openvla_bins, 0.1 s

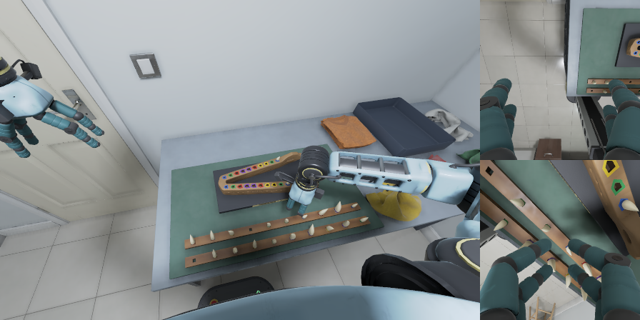R 194 149 610, 6 64 77, 50 -68 53, 19, tips 19 -17 131, 19 18 131, -19 18 131, -19 -17 131. L -381 -41 385, 0 62 79, 98 -16 13, 112, tips 19 66 131, 19 -66 131, -19 -66 131, -19 66 131. Base. Head -12 52. Camera 709, 0 -61 -79

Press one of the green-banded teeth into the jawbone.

128 133 130 129 110 105 43 128 128 128 128 128 128 128 128 128 128 128 128 128 128 128 128 128 128 255 128 128 128 128 128 128 128 128 128 128 128 128 128 128 128 128 128
